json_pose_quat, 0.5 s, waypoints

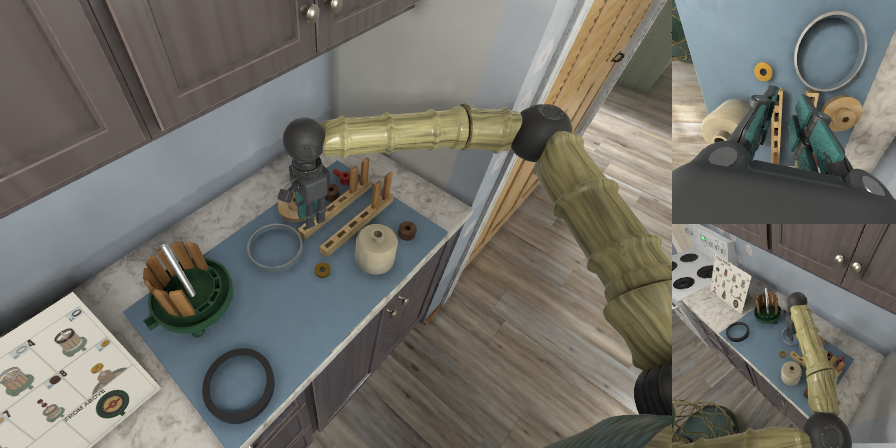R 794 -224 199, 0 -1 -100, 97 -26 0, 26. Base. Camera 336 187 923, 42 -46 -78, -74 -68 0
{"arm": {"position": [0.794, -0.224, 0.199], "rotation": [0.002, 0.792, 0.610, -0.004], "gripper": 0.026}, "base": [0.000, 0.000, 0.000]}

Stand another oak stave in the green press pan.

{"arm": {"position": [0.778, -0.416, 0.179], "rotation": [0.002, 0.734, 0.679, -0.008]}}
